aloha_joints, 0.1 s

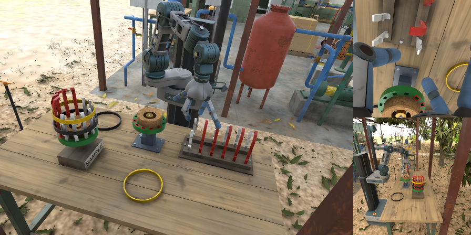R joints 40 -89 17 95 1 68 77, 442 188 219, 0 -1 -100, 88 -48 0, 54, tips 0 -36 157, 124 0 138, 0 36 157, -124 0 138. Torso joints 565. Base. Camera 1211 314 714, -80 -21 -56, -32 94 10
[0.696, -1.559, 0.303, 1.660, 0.015, 1.185, 1.346, 0.33, 0.000, -0.036, 0.157, 0.124, 0.000, 0.138, 0.000, 0.036, 0.157, -0.124, 0.000, 0.138, 0.565, 0.000, 0.000, 0.000]

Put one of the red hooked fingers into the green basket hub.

[0.652, -1.546, 0.329, 1.629, -0.003, 1.184, 1.276, 0.34, 0.000, -0.036, 0.157, 0.124, 0.000, 0.138, 0.000, 0.036, 0.157, -0.125, 0.000, 0.138, 0.565, 0.000, 0.000, 0.000]
